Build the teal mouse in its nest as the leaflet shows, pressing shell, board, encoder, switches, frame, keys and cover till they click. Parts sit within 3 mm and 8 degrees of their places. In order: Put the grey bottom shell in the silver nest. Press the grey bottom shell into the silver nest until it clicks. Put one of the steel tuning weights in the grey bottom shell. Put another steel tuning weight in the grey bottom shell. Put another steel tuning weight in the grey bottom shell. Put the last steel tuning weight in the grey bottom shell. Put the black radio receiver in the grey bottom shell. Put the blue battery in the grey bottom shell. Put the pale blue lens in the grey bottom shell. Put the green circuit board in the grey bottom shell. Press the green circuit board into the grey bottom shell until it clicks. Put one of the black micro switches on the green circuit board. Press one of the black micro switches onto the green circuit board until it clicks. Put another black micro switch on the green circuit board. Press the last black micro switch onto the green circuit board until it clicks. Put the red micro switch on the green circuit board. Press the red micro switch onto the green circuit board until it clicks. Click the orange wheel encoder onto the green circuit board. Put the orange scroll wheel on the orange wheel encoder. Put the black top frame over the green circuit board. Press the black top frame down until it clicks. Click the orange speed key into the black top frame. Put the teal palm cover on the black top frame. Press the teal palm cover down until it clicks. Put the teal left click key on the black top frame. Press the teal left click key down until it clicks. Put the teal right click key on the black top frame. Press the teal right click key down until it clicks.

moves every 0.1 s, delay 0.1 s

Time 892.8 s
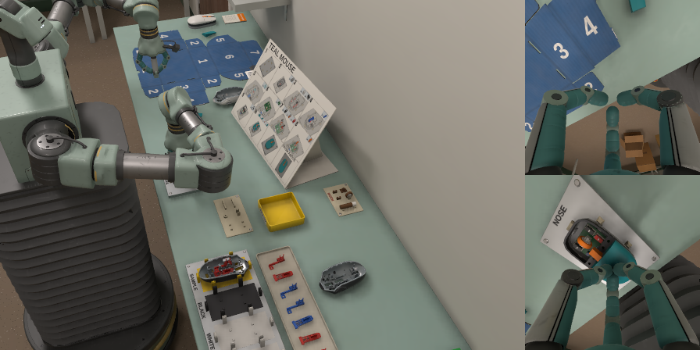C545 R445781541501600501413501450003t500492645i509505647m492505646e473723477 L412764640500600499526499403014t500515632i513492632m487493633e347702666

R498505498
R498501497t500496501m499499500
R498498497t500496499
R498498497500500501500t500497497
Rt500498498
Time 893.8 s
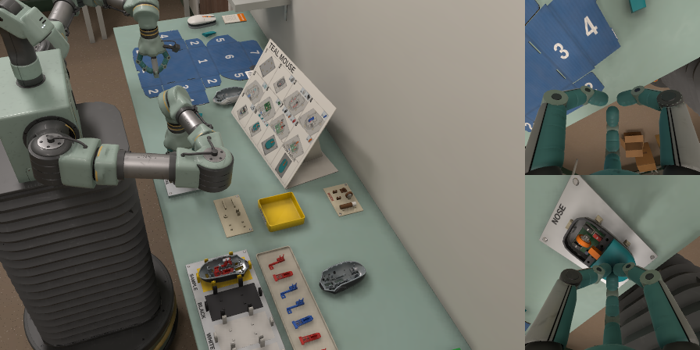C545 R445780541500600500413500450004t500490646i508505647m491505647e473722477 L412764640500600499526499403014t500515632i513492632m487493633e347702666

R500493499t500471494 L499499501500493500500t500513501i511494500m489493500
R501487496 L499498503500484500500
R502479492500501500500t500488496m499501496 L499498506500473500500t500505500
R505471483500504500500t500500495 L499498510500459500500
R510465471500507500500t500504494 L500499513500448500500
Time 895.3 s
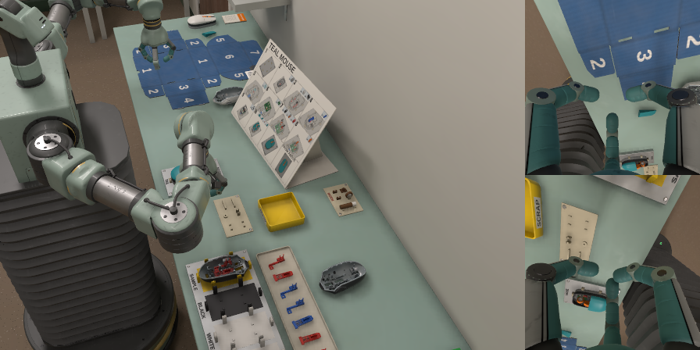C545 R464763490500600500400500493016t500472633i508505632m492504632e459711423 L413764656501600500576500565040t500528633i524486632m476486633e343706667

R524500432500517500500t500499500i501501501m499501501 L500499517500432500500
R521500441500515500500t500499500 L500499518500432500500
R517499453499512500500 L500503518500433500500
R512499467499509500500 L500509518500434500500e503503500
R507499480 L500517517500437500500e503503500
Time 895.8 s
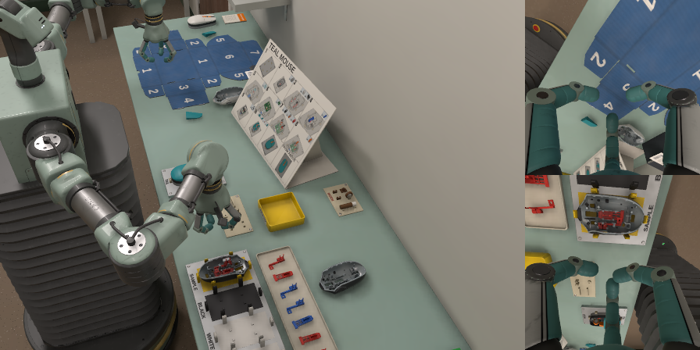C545 R473763466500600501401499515016t500471633i508505633m492505632e442711403 L413764663501600500491500600040t500528633i524486632m476486633e342708667

R503499490i495497496m505497496 L499524515500444500500
Rt500511495i483490484m517490484 L499525512500455500500
Rt500521488i475485471m525486471 L499521508500468500500
Rt500521486i474487468m526487469 L499513505500480500500
Rt500500505i503508504m497508504
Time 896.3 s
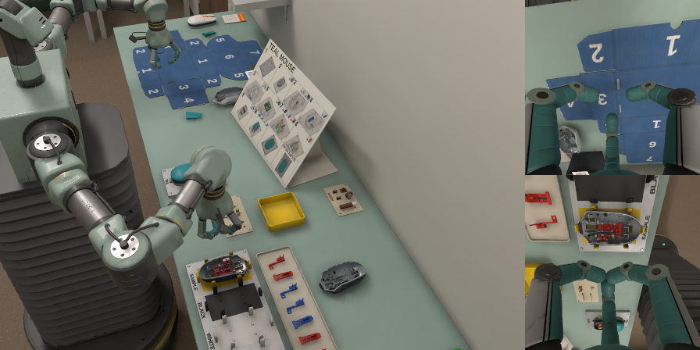C545 R475763462500600500402500518005t500484626i506496628m495495627e439711401 L413774669500600500429500570040t500528633i524486632m476486633e343710667

Rt500501506m496509505
Rt500502506i504508505 L499500499500499500500
Rt500505502i502504502 L499499499
Rt500505501i501501501m499502501
Rt500508495i490495492m510495493
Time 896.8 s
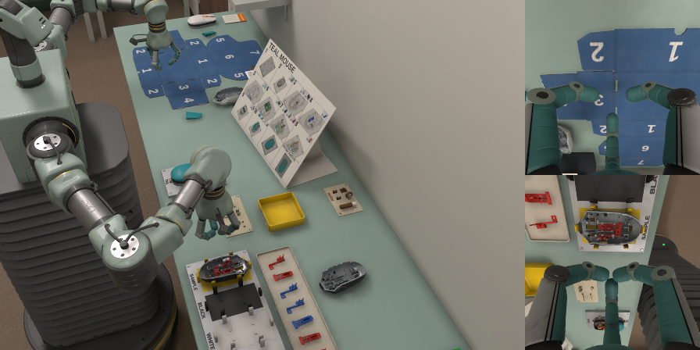C545 R474763462500600500402500518006t500487633i509504633m491504632e439711401 L413774669500600500426500567040t500528633i524486632m476486633e343711667

Rt500514488i480489481m520489481
Rt500500501i501501501m499501501 B500502499
Ri503503503m497503503 B499509496
B497518491
Ri502501501 B496529486
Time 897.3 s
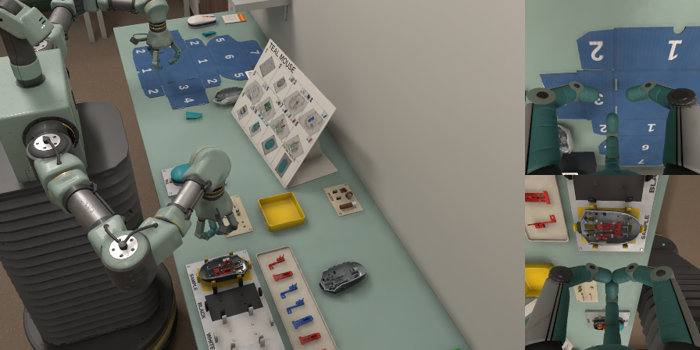C545 R474764462499600500402499519002t500490632i508504632m492504632e438711402 L414774670500600500427500568040t500528633i524486632m476486633e343711668

Ri501500500 B495538482
B495546479
Ri499500500m501500500 B494553475
B494559472
B493564470
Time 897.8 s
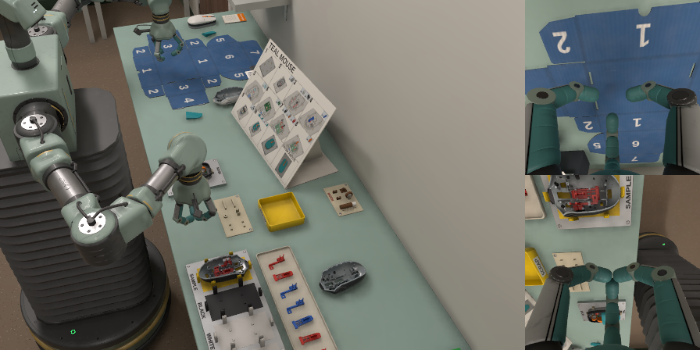C545 R458763475500600500404500526004t500490633i508505633m492505633e421711416 L415774687500600500432500573040t500528633i524486632m476486633e344711688

B493567469
B492568467
B492568467
B493568468
B493565470
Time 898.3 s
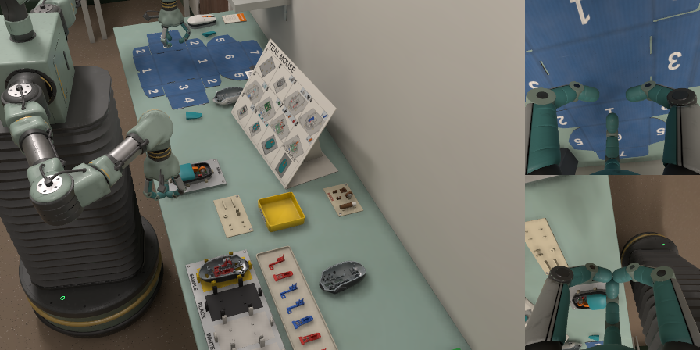C545 R436763499500600500408500539003t500490633i508505633m492504633e389711447 L420774714500600500442500582040t500528633i524486632m476486633e351711727

B493561471
B494555474
B495548477
B495540481
B496532485
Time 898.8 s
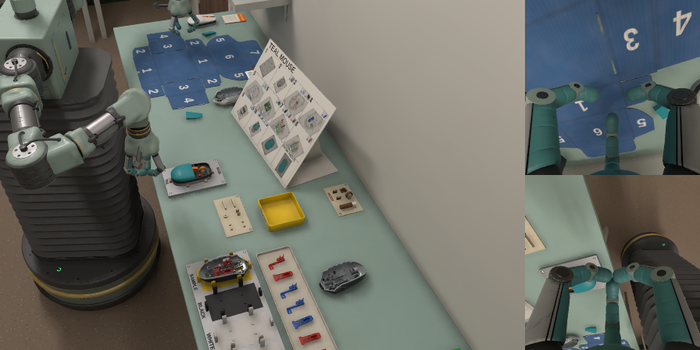C545 R422763517500600500412500547003t500490633i508505633m492504633e370711469 L426775733500600500450500587040t500528633i524486632m476486633e359711752

B497522489
B498512494
hold
hold
hold
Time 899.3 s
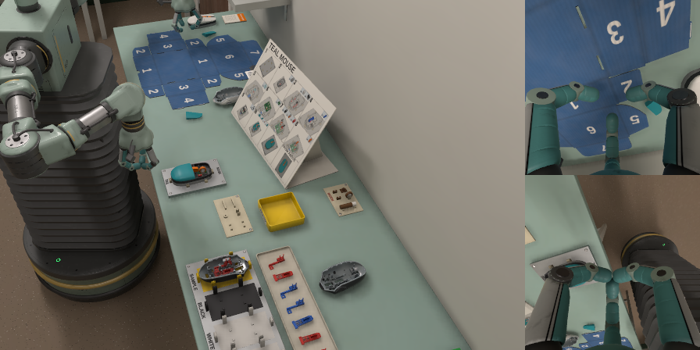C545 R419763521500600500413500549003t500490633i508505633m492504633e366711475 L428774737500600500452500588040t500528633i524486632m476486633e360711757

hold
hold
hold
hold
hold
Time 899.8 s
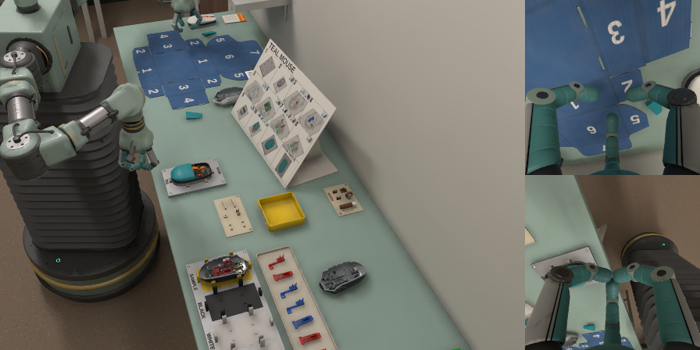C545 R419763521500600500413500549003t500490633i508505633m492504633e366711475 L428775737500600500452500588040t500528633i524486632m476486633e360711757

hold
L502498504499497499500
L507499511499494498500
L515499523497488496500
L524499534496481494500
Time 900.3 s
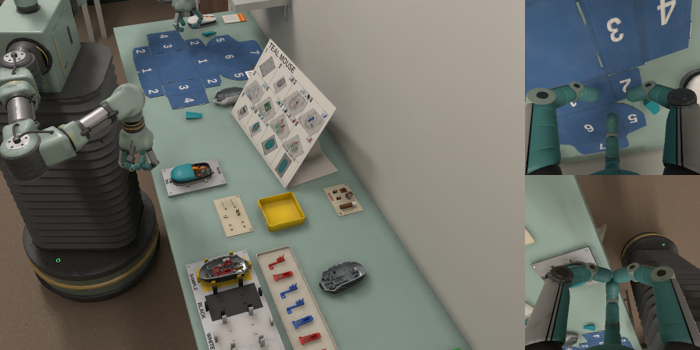C545 R419763521500600500413500549003t500490633i508505633m492504633e366711475 L429774739501600499448501586040t500528633i524486632m476486633e360711757

L533498547495474491500
L538499555495470489500
L538500556495470489500
L534503550497473489500
L525509537498479492500
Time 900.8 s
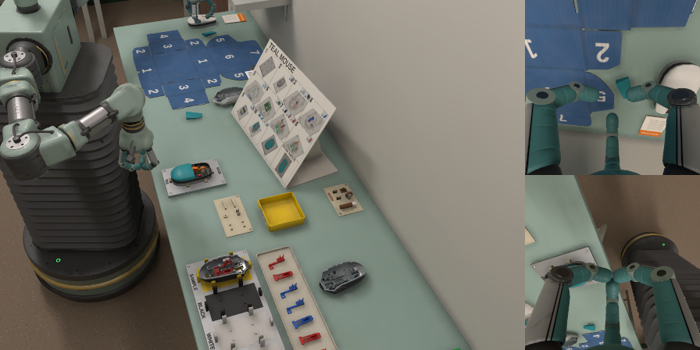C545 R419763521500600500413500549003t500490633i508505633m492504633e366711475 L444775758514599494422515561040t500528633i524486632m476486633e364712756

L516515525499485494500
L509516513
L503514506
L501508502
hold
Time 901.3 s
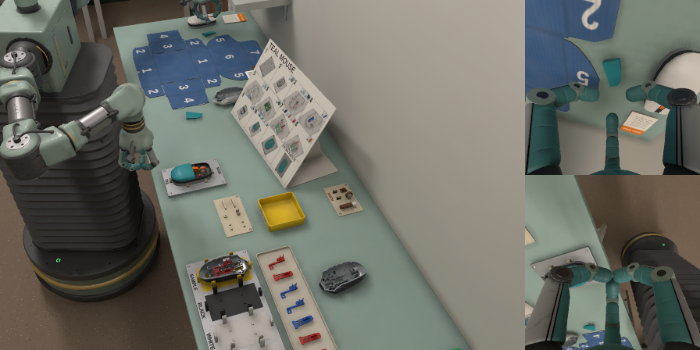C545 R419763521500600500413500549003t500490633i508505633m492504633e366711475 L450781767521598496414521547040t500528633i524486632m476486633e368715754

hold
L499499499
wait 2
Re502504501 L500502500501499500500t500499500i499500500m501501500
L501506500501497500500
L504514501501495500500
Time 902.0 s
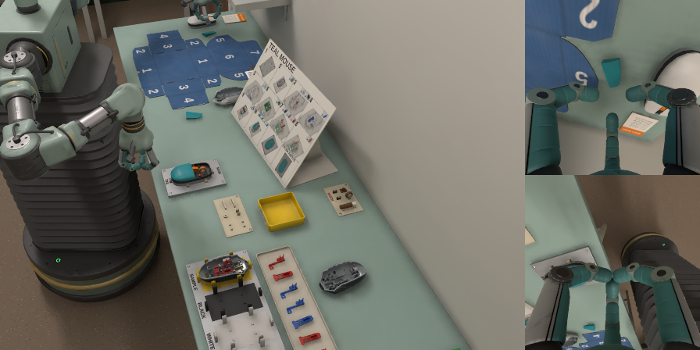C545 R419763521500600500413500549003t500490633i508505633m492504633e366711475 L450782767522598497414521546038t500527633i524486632m477486633e369717754

L507520502502494500500
L508526503502493500500
L508528503502493500500
L505523502
L503516501501497499500
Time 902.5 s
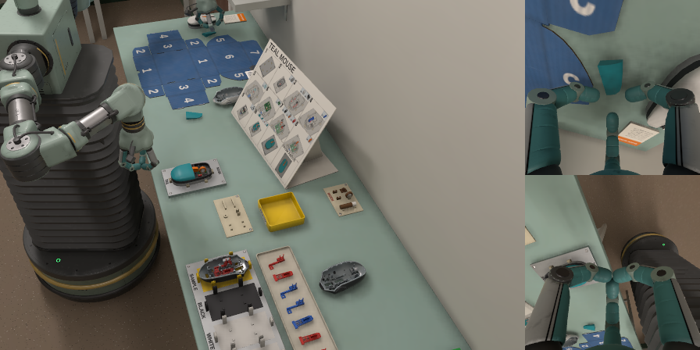C545 R419763521500600500413500549003t500490633i508505633m492504633e366712475 L454792768521598500410520539038t500527633i523486632m477487633e373721752

L500508500
hold
hold
hold
Lt500496500i497502500m504502500
Lt500495500i496502500
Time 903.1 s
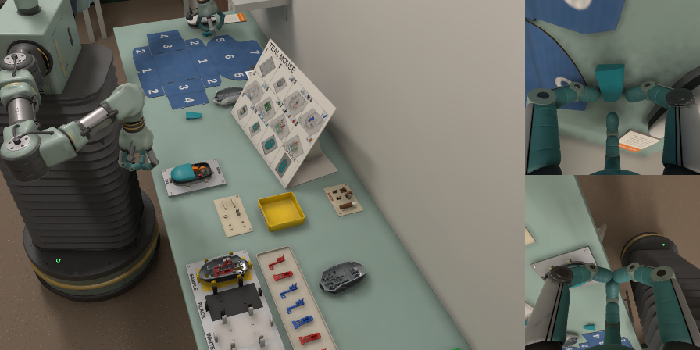C545 R419763521500600500413500549003t500490633i508505633m492504633e366712475 L454795768522597501410520538038t500527633i523486632m477487633e373722752

Lm504503500
Lt500497500i496502500m504503500
Lt500497500i496502500
Lt500497500
Lt500500499i498501499m503501499
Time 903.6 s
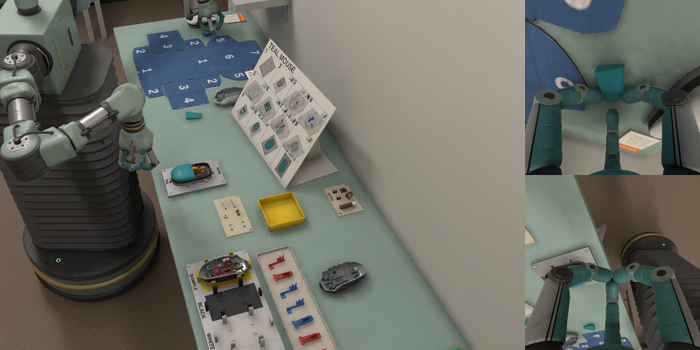C545 R419763521500600500413500549003t500490633i508505633m492504633e366712475 L454795768522597501410520538025t500521633i518489632m483490633e373722752

Lt500500499i499502499
Lt500498499i497503499m503502499
L499497499i498502499
L499494499m502501499
L497489498
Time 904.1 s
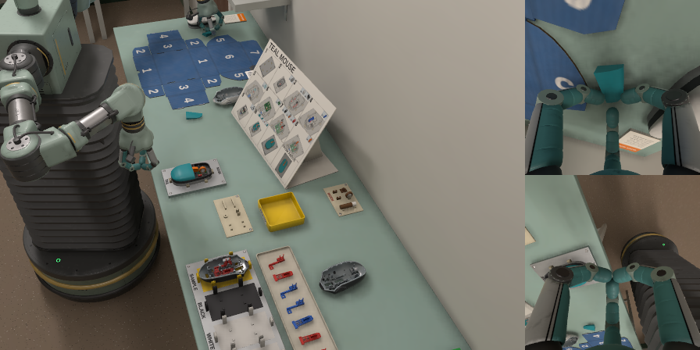C545 R419763521500600500413500549003t500490633i508505633m492504633e366712475 L454795768522597501410520538022t500521633i517489632m486492632e373722752

L493483497500501500500
L487477493501505500500i498503499
L481473489503513501500
L476470482506527502500
L474470477508540503500
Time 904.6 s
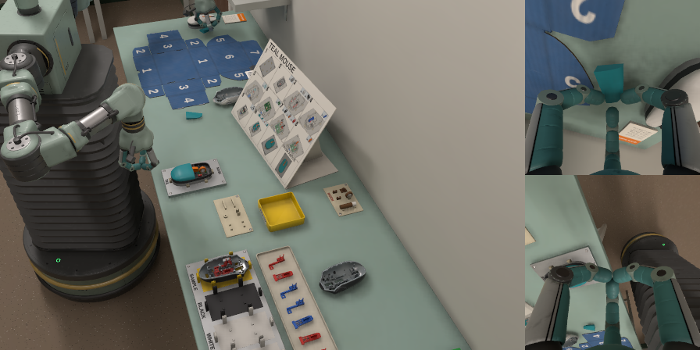C545 R419763521500600500413500549003t500490633i508505633m492504633e366712475 L451788766522597501412520543021t500520633i517489633m487492631e369719754

L477474475509545504500
L482480477508545504500
L487484479507542505500
L489486480507541505500
L491488479506541506500
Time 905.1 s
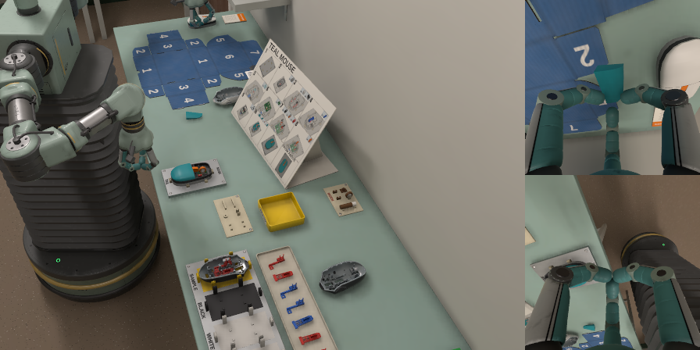C545 R419763521500600500413500549003t500490633i508505633m492504633e366712475 L442779758518598501449509586021t500520633i517489633m487492631e361715757

L492490477505542507500
L493491476504542507500
Re502500502 L493492475504542507500e512492496
L494493475503542506500
L495495473502542506500
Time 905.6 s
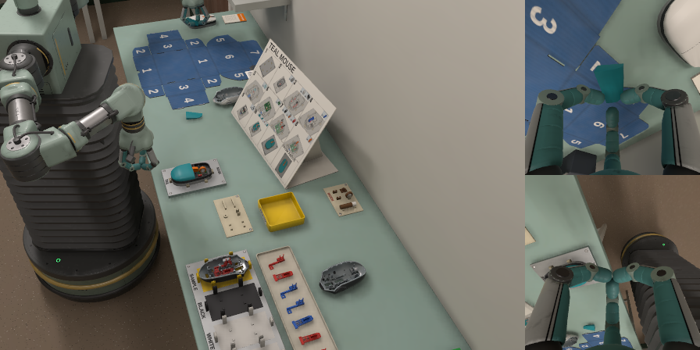C545 R419763521500600500413500549003t500490633i508505633m492504633e366712475 L439775747509600500511499599021t500520633i517489633m487492631e364712756

L496497472502542505500
L497498471502542505500
L498498470501542504500
L499498468500542503500
L500498467500542502500
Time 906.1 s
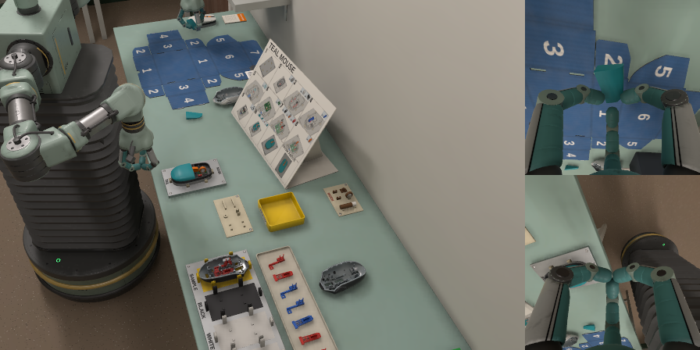C545 R419763521500600500413500549003t500490633i508505633m492504633e366712475 L437774736501600500565499576021t500520633i517489633m487492631e369711754

L501499467500542501500
L501499465500542501500
L502499464500542500500
L503499463500542500500e520494490
L504499462500542500500i498504498e521492489
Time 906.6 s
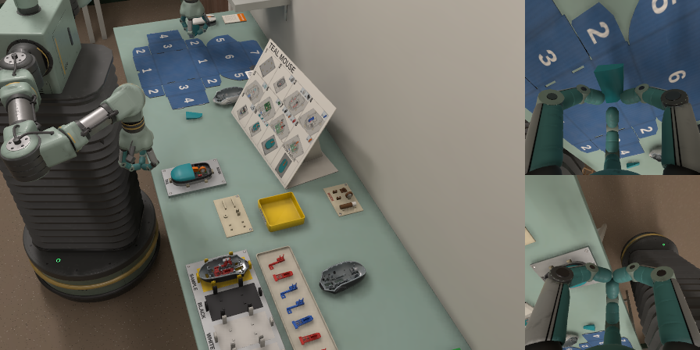C545 R419763521500600500413500549003t500490633i508505633m492504633e366712475 L438774722500600500597500526021t500520633i517489633m487492631e375709751

L506498461499541500500
L507498459499541500500
L507498458499541500500
L507499458500542500500
L509499457500542500500
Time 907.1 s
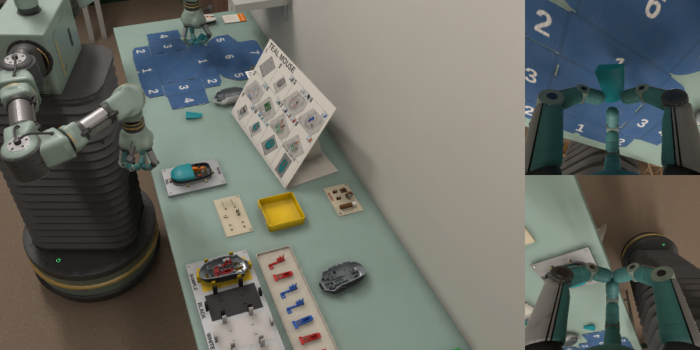C545 R419763521500600500413500549003t500490633i508505633m492504633e366712475 L441774705499600500595500467021t500521633i517490633m487492631e385707746

L510499455500542499500
L511499454499541500500
L511499455499541500500
L511499458499541500500
L510499462500542499500
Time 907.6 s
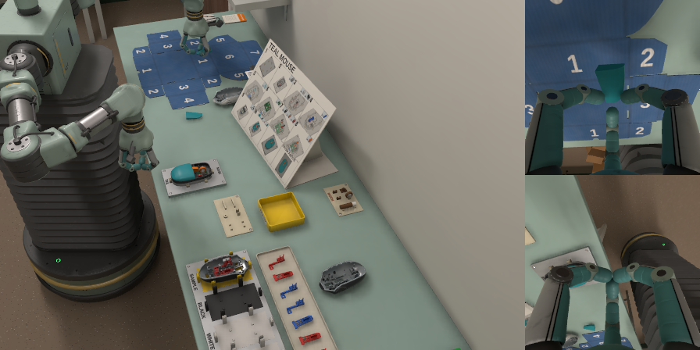C545 R419763521500600500413500549003t500490633i508505633m492504633e366712475 L445774687499600500560500420021t500521633i517490633m487492631e397704735

L509498465500542499500
L509498468500542499500
L508498474499542500500
L506499481499541500500
L504499486499541500500
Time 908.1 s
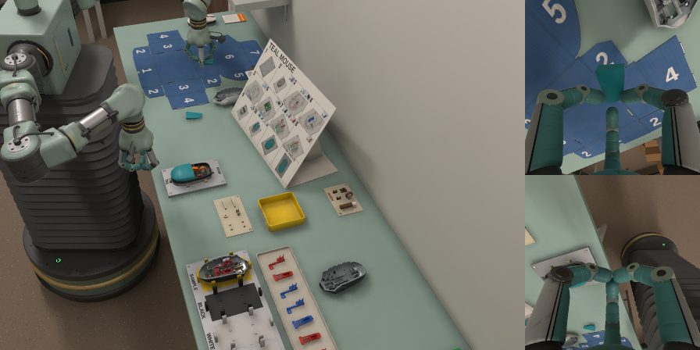C545 R419763521500600500413500549003t500490633i508505633m492504633e366712475 L449774674500600500510500401021t500521633i517490633m487492631e404702728

L503499489500542499500
L501499493500542499500
L500499496500542500500
L499499499500542500500
L499498500500542500500
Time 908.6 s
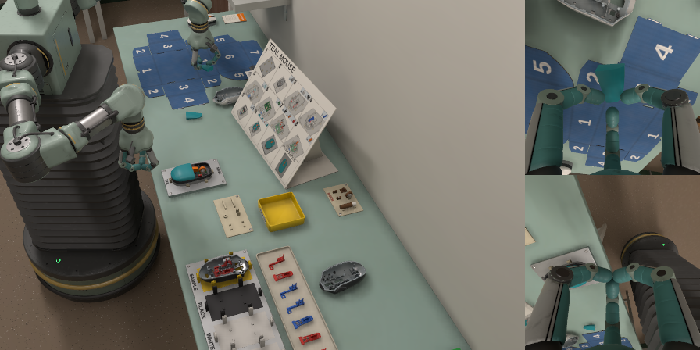C545 R419763521500600500413500549003t500490633i508505633m492504633e366712475 L450774669500600500448500415021t500521633i517490633m487492631e407700723

L499499501500542500500
L499499501500541500500
L499499501500541500500
L499499501500542500500
L499499501500546500500
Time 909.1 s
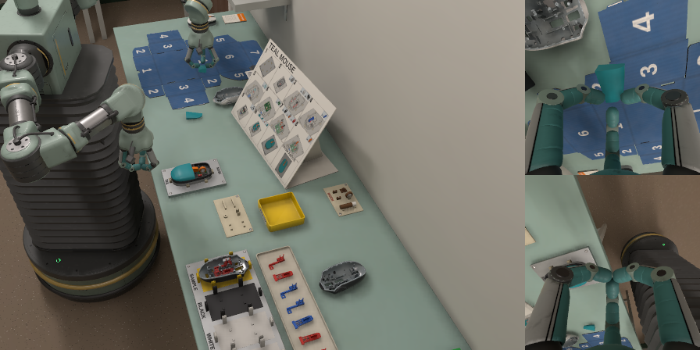C545 R419763521500600500413500549003t500490633i508505633m492504633e366712475 L450774670500600500409500458021t500521633i517490633m487492631e407698723

L499498500499549500500
L499499501500542500500
L499499501500531500500
L499499501500518500500
hold
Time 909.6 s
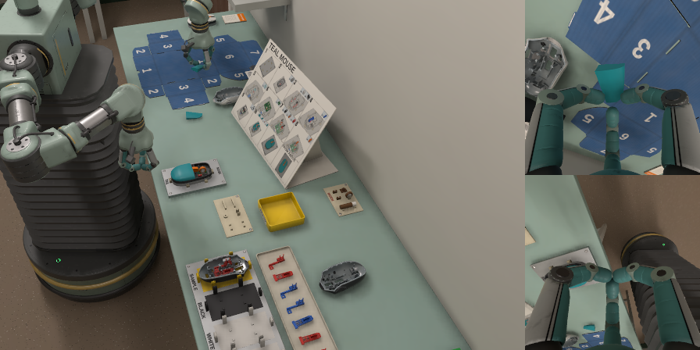C545 R419763521500600500413500549003t500490633i508505633m492504633e366712475 L451774669500600500401500514021t500521633i517490633m487492631e407696722

hold
hold
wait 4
L498499502
hold
hold
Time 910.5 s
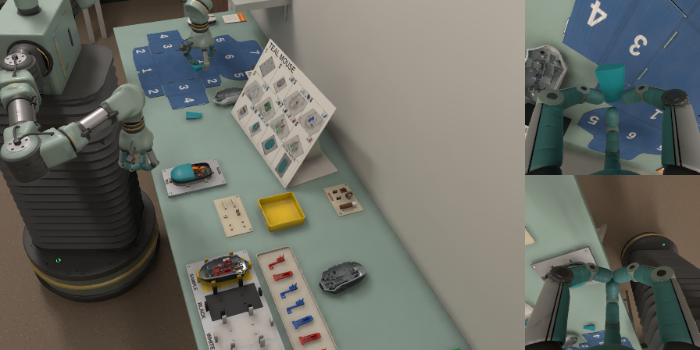C545 R419763521500600500413500549003t500490633i508505633m492504633e366712475 L450774670500600500402500518021t500521633i517490633m487492631e407696722

hold
L499499501
hold
B500499499
B503495491
B507487475
B511478457
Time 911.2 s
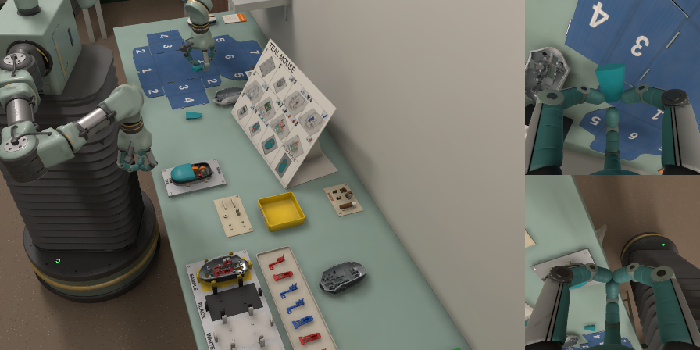C545 R417763517500600500414500552003t500490633i508505633m492504633e363712471 L453774665500600499402500521021t500521633i517490633m487492631e412696717

B514471443
B517466435
B517465434
B516468439
B513473449
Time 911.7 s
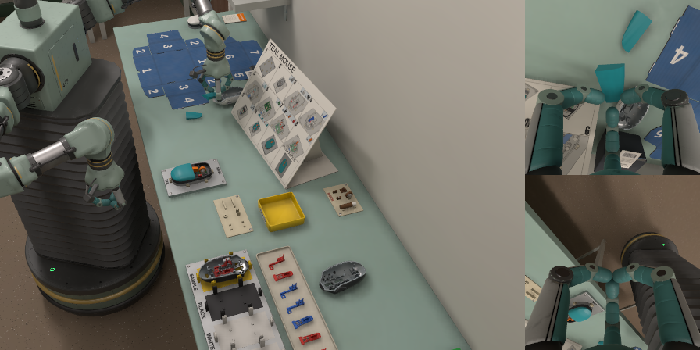C545 R403764483499600501427499568003t500490633i508505633m492504633e343712453 L468775621499600500409499540021t500521633i517490633m487492631e435696686

B509481463
B504491481
hold
hold
hold
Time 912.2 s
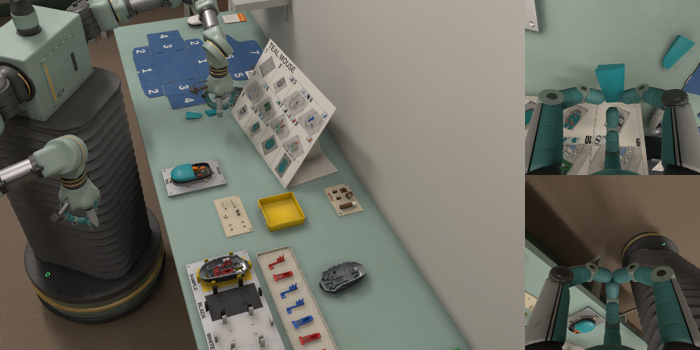C545 R393763471500600500433500574003t500490633i508505633m492504633e328712444 L470774602500600500413500549021t500521633i517490633m487492631e446696666

hold
hold
hold
hold
hold
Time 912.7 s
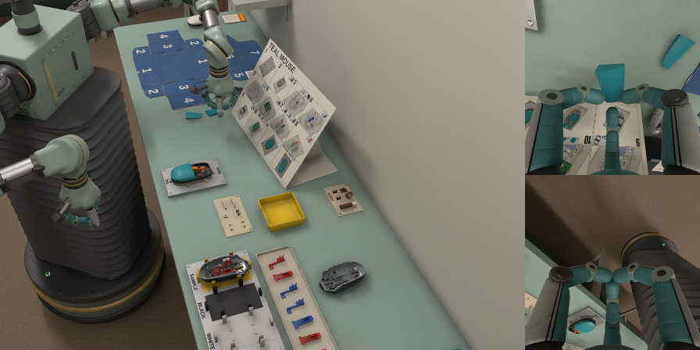C545 R393764470500600501433499574003t500490633i508505633m492504633e328712444 L471774601500600500413499549021t500521633i517490633m487492631e446696665

L498499497500501499500
L497499489500502498500
L495499475499505497500
L493499462499507495500
L490499446498510493500
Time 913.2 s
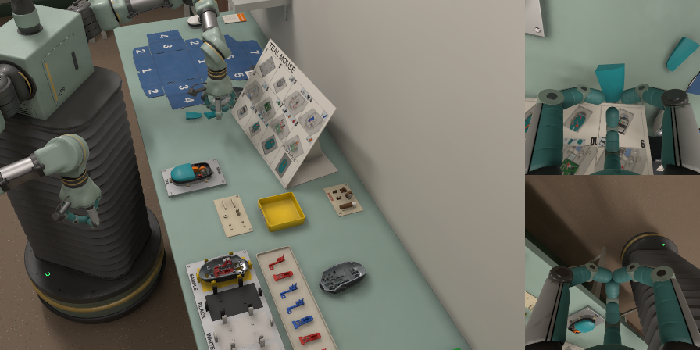C545 R393763471500600500433500574003t500490633i508505633m492504633e328712444 L470774595502600500415502552021t500521633i517490633m487492631e448696660

L488499435498512491500
L486499428497513490500
L486499427496514490500
L487502432496513491500
L488506441496511492500
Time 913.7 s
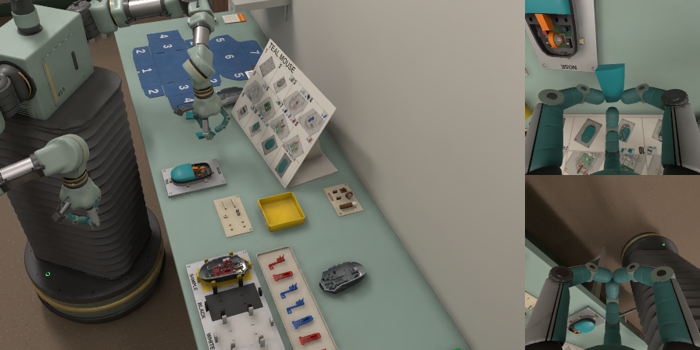C545 R393763470500600500433500574003t500490633i508505633m492504633e329712444 L465775567515599495427515566021t500521633i517490633m487492631e450695638

L491514456497508494500
L493519470498506496500
L496519484
L498515494499502499500
L499509499
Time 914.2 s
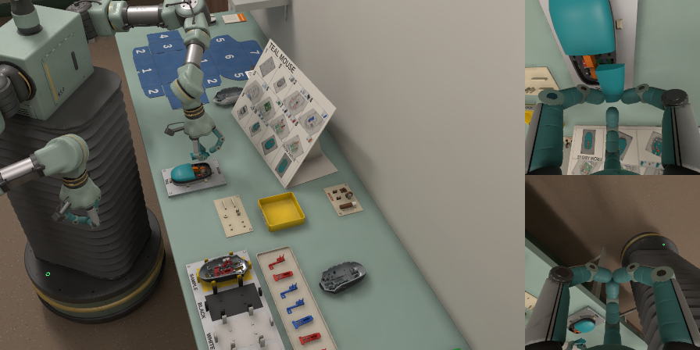C545 R393763471500600500433500574003t500490633i508505633m492504633e329712444 L462781554520598491433520571021t500521633i517490633m487492631e450699627

hold
hold
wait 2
L500499500
L500500498500500499500
L500502496
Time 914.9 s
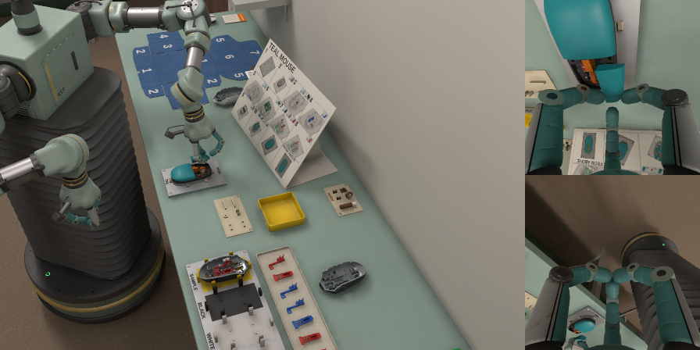C545 R393763471500600500433500574003t500490633i508505633m492504633e329712444 L462783554520598490433521572021t500521633i517490633m487492631e451701626

L500503495500500498500
L500503495
L500502496501500498500
L499503497
L498503499
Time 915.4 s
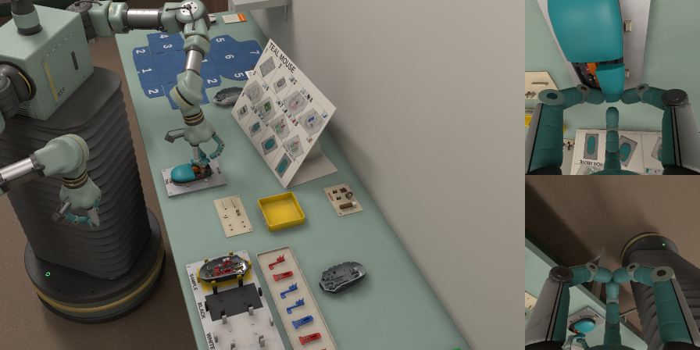C545 R393763471500600500433500574003t500490633i508505633m492504633e329712444 L463784551522597491434522572021t500521633i517490633m487492631e450702623

L498504500
L498503501
L498502501
L498501501i497503497
L499501501
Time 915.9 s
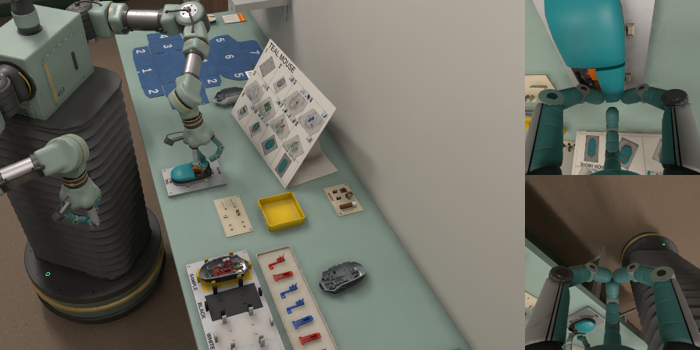C545 R393763471500600500433500574003t500490633i508505633m492504633e329712444 L462786551522597491434522572021t500521633i517490633m487492631e450703622

L499501501
hold
L499500501
hold
hold
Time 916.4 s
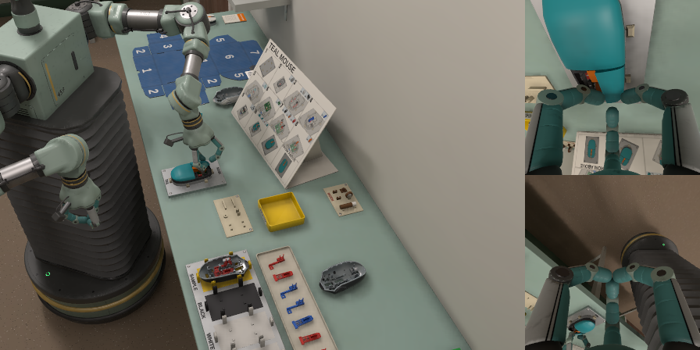C545 R393763471500600500433500574003t500490633i508505633m492504633e329712444 L462787551522597491434522572021t500521633i517490632m487492631e450703622

hold
L498499501500501498500
L497498501501501496500
hold
L498499501
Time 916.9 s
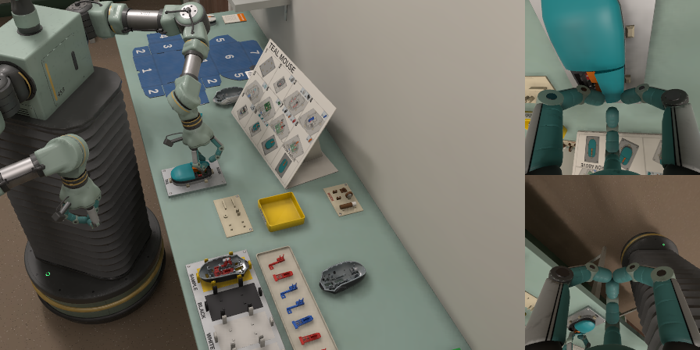C545 R393763471500600500433500574003t500490633i508505633m492504633e329712444 L462787551525597492435523573021t500521633i516489632m487492631e450703621

Li499504499
hold
hold
Lt500499500i499502500
Lt500501500i499500500
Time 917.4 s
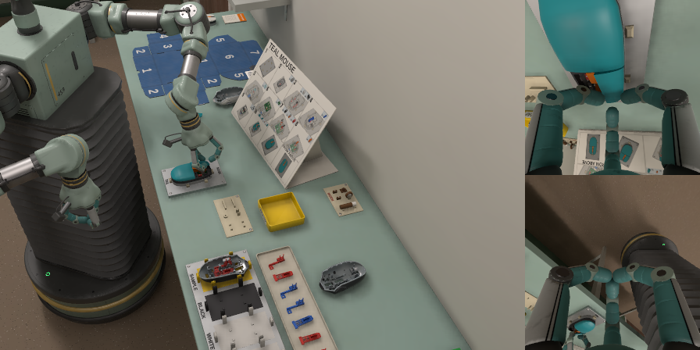C545 R393763471500600500433500574003t500490633i508505633m492504633e329712444 L462786551526596492435523573021t500521633i516489632m487492631e450702621

Lt500502500i501499500m499499500
Lt500503500i503499500m497498500
Lt500504500i505498500m496498500
Li505498501m496498500
Li505498501
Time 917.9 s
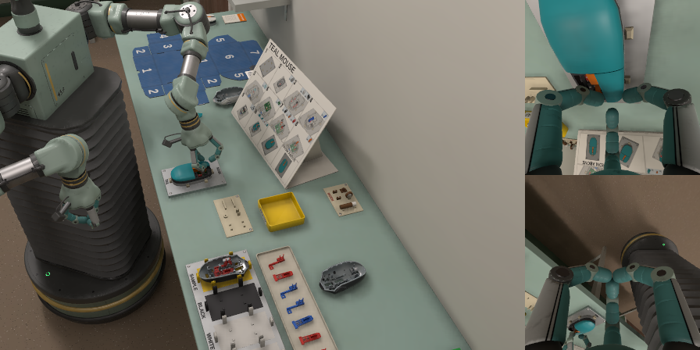C545 R393763471500600500433500574003t500490633i508505633m492504633e329712444 L462787551526596492435523573027t500524633i517488631m484491631e450702621

Li505498501
hold
Li504499501
L497497500501500502500
L492492499502501507500i503500502
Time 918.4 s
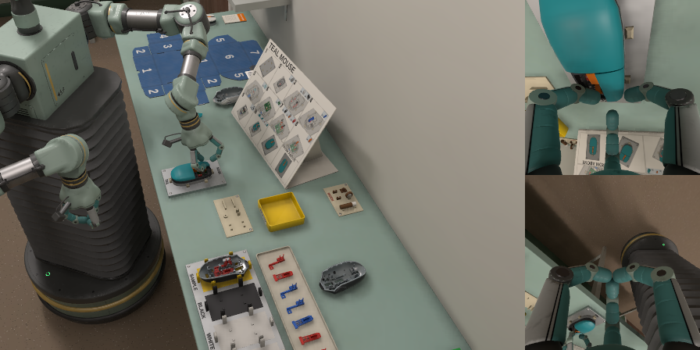C545 R393763471500600500433500574003t500490633i508505633m492504633e329712444 L462786551526596492435523573032t500526633i521486631m482490631e450702621

L487487498504501511500i502500502
L485484498504501514500i500500501m498499500
L484484498505501515500i498501500m497498501
L484484498504501516500m497498501
L486486499504501513500
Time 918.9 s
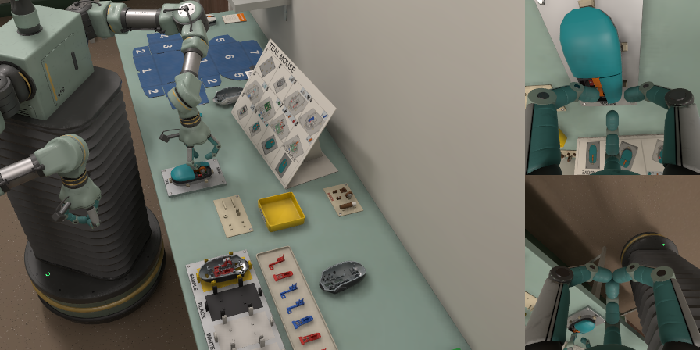C545 R393763471500600500433500574003t500490633i508505633m492504633e329712444 L457783550512599497434510574034t500526633i523486632m481489631e449701619

hold
Lm499500501
L498498501500500501500t500499500
hold
hold
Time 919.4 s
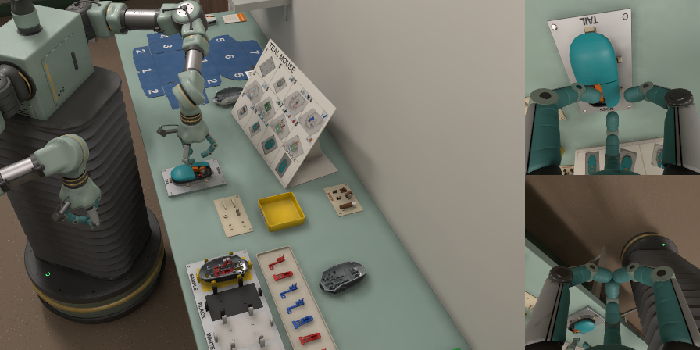C545 R393763471500600500433500574003t500490633i508505633m492504633e329712444 L453779549500600500434500575034t500525633i522487632m479488633e449700617

Lt500524509i490506504m497498507
Lt500528510m484491507
Lt500524507i490507503m483490506
Lt500511503i489507502m482490505
Lt500505501i489507501m488493504
Li489506501m490494504
